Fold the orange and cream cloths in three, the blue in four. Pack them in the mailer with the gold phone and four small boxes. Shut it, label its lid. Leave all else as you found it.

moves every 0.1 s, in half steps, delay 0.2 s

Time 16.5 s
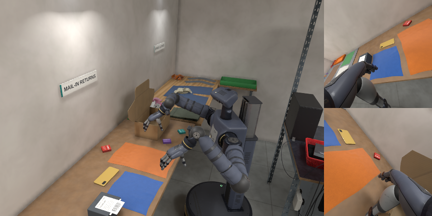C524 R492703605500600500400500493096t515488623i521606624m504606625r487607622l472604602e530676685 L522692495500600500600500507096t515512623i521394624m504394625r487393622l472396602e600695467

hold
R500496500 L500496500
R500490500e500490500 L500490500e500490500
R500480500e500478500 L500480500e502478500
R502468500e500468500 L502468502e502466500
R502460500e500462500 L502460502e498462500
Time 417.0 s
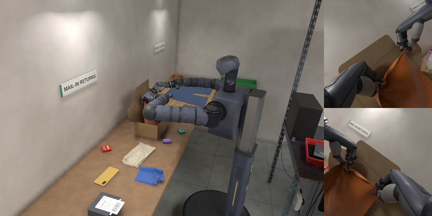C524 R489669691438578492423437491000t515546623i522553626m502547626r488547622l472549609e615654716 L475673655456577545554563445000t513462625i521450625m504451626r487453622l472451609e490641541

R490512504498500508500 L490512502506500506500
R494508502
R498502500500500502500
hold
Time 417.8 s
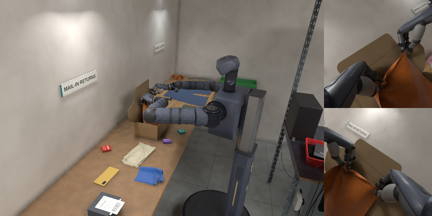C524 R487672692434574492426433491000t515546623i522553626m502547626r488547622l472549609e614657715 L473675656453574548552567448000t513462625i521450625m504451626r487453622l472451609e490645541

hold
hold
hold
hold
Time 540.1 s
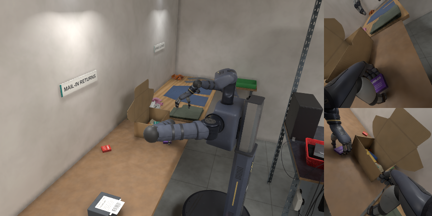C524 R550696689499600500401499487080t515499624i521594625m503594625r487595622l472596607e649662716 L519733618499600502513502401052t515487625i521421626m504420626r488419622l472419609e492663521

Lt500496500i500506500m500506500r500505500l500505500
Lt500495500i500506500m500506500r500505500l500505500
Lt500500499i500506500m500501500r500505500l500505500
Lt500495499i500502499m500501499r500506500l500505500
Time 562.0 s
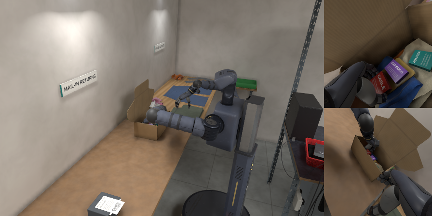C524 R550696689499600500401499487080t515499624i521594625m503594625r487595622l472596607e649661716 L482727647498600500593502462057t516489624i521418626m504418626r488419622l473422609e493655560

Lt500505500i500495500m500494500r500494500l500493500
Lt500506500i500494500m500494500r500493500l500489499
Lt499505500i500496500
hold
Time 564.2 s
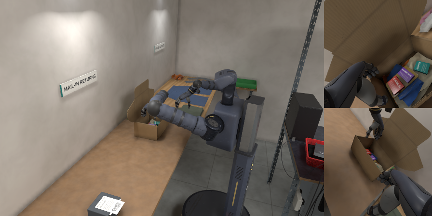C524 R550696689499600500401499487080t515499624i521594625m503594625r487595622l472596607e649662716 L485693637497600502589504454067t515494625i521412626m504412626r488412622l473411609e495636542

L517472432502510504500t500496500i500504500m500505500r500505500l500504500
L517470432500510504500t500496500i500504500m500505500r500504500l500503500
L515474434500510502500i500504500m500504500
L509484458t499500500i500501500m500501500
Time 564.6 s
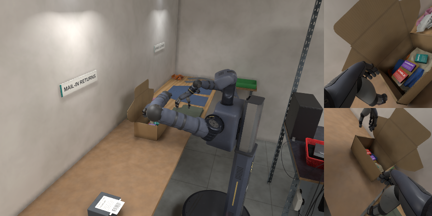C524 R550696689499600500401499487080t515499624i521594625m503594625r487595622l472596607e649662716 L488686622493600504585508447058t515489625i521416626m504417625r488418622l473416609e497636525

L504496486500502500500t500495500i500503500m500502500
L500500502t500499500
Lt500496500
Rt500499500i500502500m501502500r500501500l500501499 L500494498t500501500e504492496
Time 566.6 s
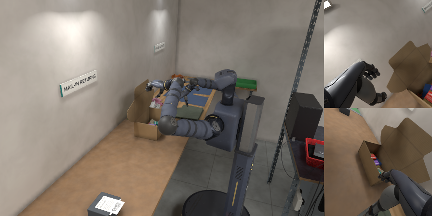C524 R545694690498600499407498464096t515489623i521603625m504604625r487604622l472602604e644662717 L491630597457583535564556447050t515486625i521421626m504420625r488420622l473418609e512634493

hold
L500500502
hold
B500500494
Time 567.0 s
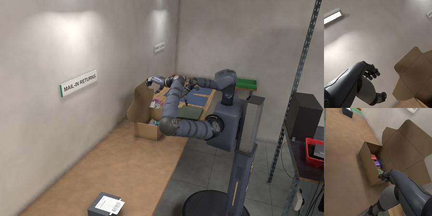C524 R545694691498600499408498461096t515489624i521603625m504604625r487605622l472602604e643662718 L491624596453579539561561450050t515486625i521421626m504420625r488420622l473418609e513634492

B500500484
B500500472
R502500502 B500500461
L502500504 B500500451
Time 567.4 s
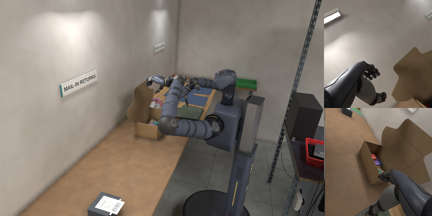C524 R547694692498600499407498463096t515489624i521603625m504604625r487605622l472602604e646662717 L491624598454579540560561448050t515486625i521421626m504420625r488420622l473418609e511634494

B500500443
R502500502 B500500436
B500500430
R502500500 B500500425
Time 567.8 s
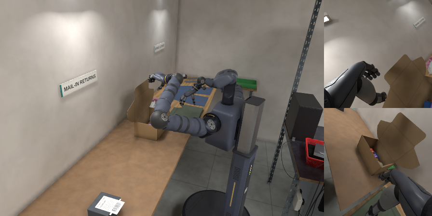C524 R564694701498600499403498476096t515489624i521603625m504604625r487605622l472602604e665662712 L495624616460579546552561440050t515486625i521421626m504420625r488420622l473418609e500634510

B500500422
R502498500 L502500500 B500500421
B500500422
B500500424
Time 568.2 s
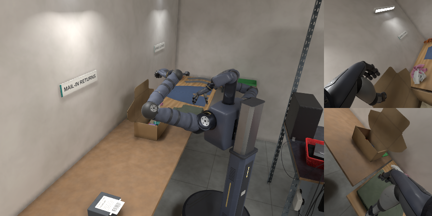C524 R592694710498600500400498498096t515489624i521603625m504604625r487605622l472602604e693662698 L506624642471579554538561430050t515486625i521421626m504420625r488420622l473418609e488634537

B500500428
B500500433
B500500440
R498500498 B500500448
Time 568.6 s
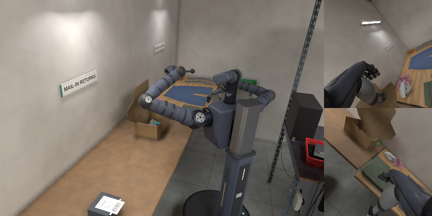C524 R626693712498600500403498524096t515489624i521603625m504604625r487605622l472602604e723662672 L526624668485579559519561423050t515486625i521421626m504420625r488420622l473418609e481634575

B500500458
R498500500 L498500498 B500500469
R498500500 B500500480
L496500498 B500500491
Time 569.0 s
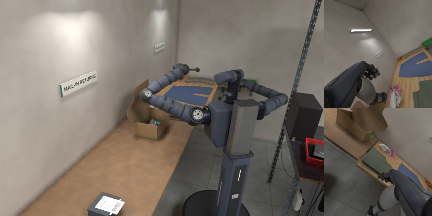C524 R646694709498600501407498538096t515489623i521603625m504604625r487605622l472602604e735662657 L541624680494579561507561421050t515486625i521421626m504420625r488420622l473418609e482634593

R496500500 B507500498
B521500500
B535500500
B540500500
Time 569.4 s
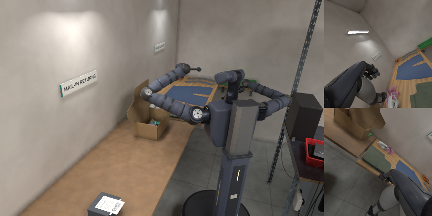C524 R649693708498600501408498540096t515489624i521603625m504604625r487605622l472602604e736662656 L543623682496579561505561421050t515486625i521421626m504420625r488420622l473418609e482634596

B534500501
B519500500
R502492488502500500500
hold
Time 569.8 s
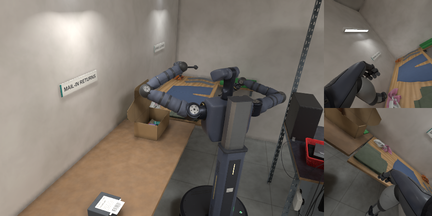C524 R645695727498600500408499540096t515489624i521603625m504604625r487605622l472602604e732662673 L539625701496580560505560421050t515486625i521421626m504420625r488420622l473418609e479634612

B501500500
B503500500
B505500500
R500502502 B506500500
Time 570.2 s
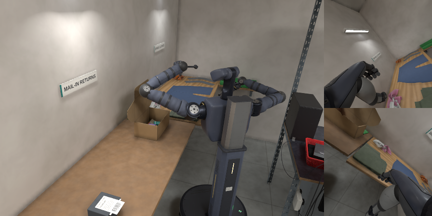C524 R645693725498600501408498540096t515489624i521603625m504604625r487605622l472602604e732662673 L539623698496579561505562421050t515486625i521421626m504420625r488420622l473418609e479634612

B506500500
B506500500
B508500500
B509500500
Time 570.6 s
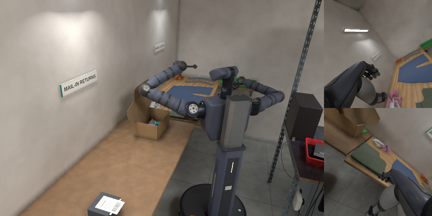C524 R645694727498600501408498540096t515489624i521603625m504604625r487605622l472602604e732662675 L539624701496579561505561421050t515486625i521421626m504420625r488420622l473418609e478634614

B509500500
B509500500
B510500500
B511500500
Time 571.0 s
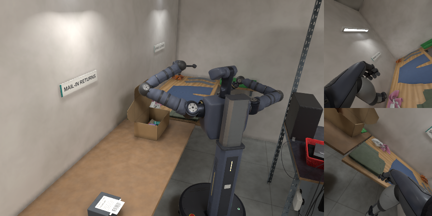C524 R644694731498600501408498540096t515489624i521603625m504604625r487605622l472602604e731662678 L538624705496579561505561421050t515486625i521421626m504420625r488420622l473418609e477634618

B511500500
B511500500
B510500500
B510500500
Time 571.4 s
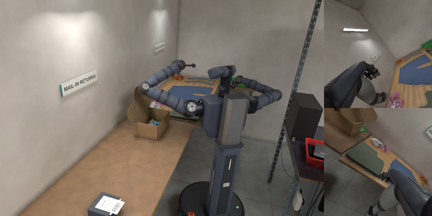C524 R643694736498600501408498540096t515489624i521603625m504604625r487605622l472602604e730662684 L537624710496579561505561421050t515486625i521421626m504420625r488420622l473418609e476634623

B510500500
B511500500
B510500500
B509500500
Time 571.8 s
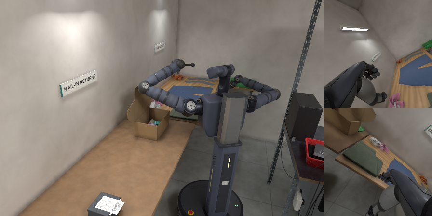C524 R642694740498600501408498540096t515489624i521603625m504604625r487605622l472602604e729662688 L536624714496579561505561421050t515486625i521421626m504420625r488420622l473418609e475634628

B509500500
B508500500
B507500500
B507500500
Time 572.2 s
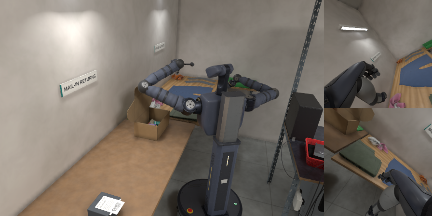C524 R641693744498600501408498540096t515489624i521603625m504604625r487605622l472602604e728662692 L535624718496579561505561421050t515486625i521421626m504420625r488420622l473418609e474634632

B506500500
B505500500
B504500500
hold
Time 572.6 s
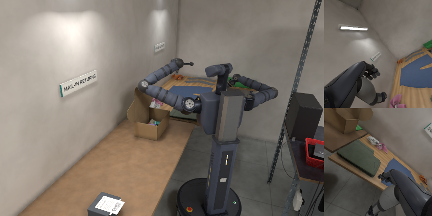C524 R640694747498600501408498540096t515489624i521603625m504604625r487605622l472602604e728662694 L534624721496579561505561421050t515486625i521421626m504420625r488420622l473418609e474634634

B502500500
hold
hold
hold
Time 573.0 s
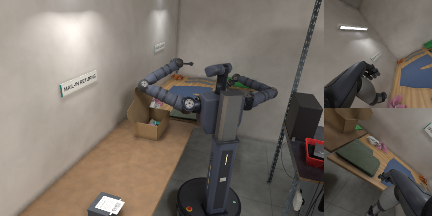C524 R640694748498600501408498540096t515489624i521603625m504604625r487605622l472602604e727662695 L534624722496579561505561421050t515486625i521421626m504420625r488420622l473418609e474634635

hold
B501500500
hold
B502500500
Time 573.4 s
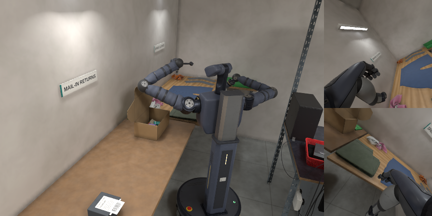C524 R640693748498600501408498540096t515489624i521603625m504604625r487605622l472602604e727662696 L534624722496579561505561421050t515486625i521421626m504420625r488420622l473418609e474634635

B503500500
B503500500
B503500500
B503500500
